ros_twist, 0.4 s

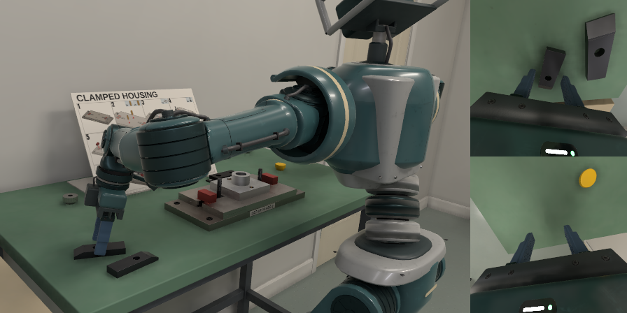R 359 -372 130, 0 0 -100, 100 0 0, 60. L 319 482 26, 9 19 -98, -90 43 0, 52. Base. Camera -401 874 431, 66 -71 -26, -72 -69 7

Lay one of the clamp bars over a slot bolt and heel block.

right_twist: {linear: {x: 0.000, y: 0.000, z: 0.000}, angular: {x: 0.00, y: 0.00, z: 0.00}}
right_gripper: {position: 0.060}
left_twist: {linear: {x: 0.000, y: 0.000, z: -0.021}, angular: {x: 0.00, y: 0.00, z: 0.00}}
left_gripper: {position: 0.052}
cmd_vel: {linear: {x: 0.000, y: 0.000}, angular: {z: 0.000}}
